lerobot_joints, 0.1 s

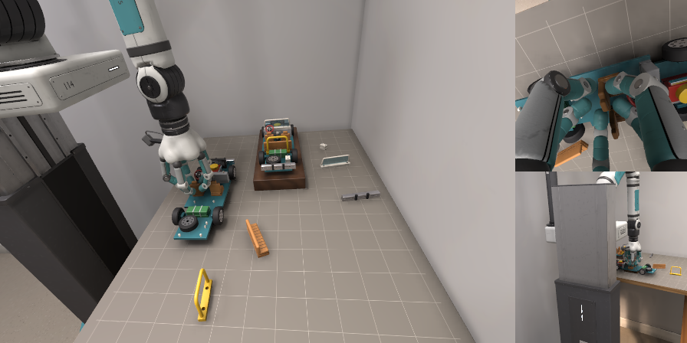R joints 14 40 137 0 3 -27, 371 -75 66, 0 0 -100, 97 24 0, 29, tips 0 -22 147, 21 -7 147, 13 18 146, -14 18 146, -20 -6 146. Torso joints 806. Base. Camera 571 -560 406, -6 84 -55, 99 0 -11
{"j1.pos": 13.7, "j2.pos": 39.8, "j3.pos": 136.9, "j4.pos": -0.4, "j5.pos": 3.1, "j6.pos": -27.4, "grip.pos": 18, "thumb_x.pos": 0.0, "thumb_y.pos": -22.5, "thumb_z.pos": 146.5, "index_x.pos": 21.3, "index_y.pos": -7.1, "index_z.pos": 146.8, "middle_x.pos": 13.4, "middle_y.pos": 18.0, "middle_z.pos": 146.4, "ring_x.pos": -13.5, "ring_y.pos": 18.0, "ring_z.pos": 146.4, "little_x.pos": -19.5, "little_y.pos": -6.4, "little_z.pos": 145.5, "t1.pos": 806.1, "forward.pos": 0.0, "left.pos": 0.0, "turn_left.pos": 0.0}

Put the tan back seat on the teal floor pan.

{"j1.pos": 13.9, "j2.pos": 39.4, "j3.pos": 137.0, "j4.pos": -0.4, "j5.pos": 3.5, "j6.pos": -27.5, "grip.pos": 19, "thumb_x.pos": 0.0, "thumb_y.pos": -23.1, "thumb_z.pos": 146.4, "index_x.pos": 21.0, "index_y.pos": -7.4, "index_z.pos": 146.8, "middle_x.pos": 13.8, "middle_y.pos": 18.4, "middle_z.pos": 146.4, "ring_x.pos": -13.5, "ring_y.pos": 18.3, "ring_z.pos": 146.4, "little_x.pos": -21.0, "little_y.pos": -6.9, "little_z.pos": 145.8, "t1.pos": 806.1, "forward.pos": 0.0, "left.pos": 0.0, "turn_left.pos": 0.0}
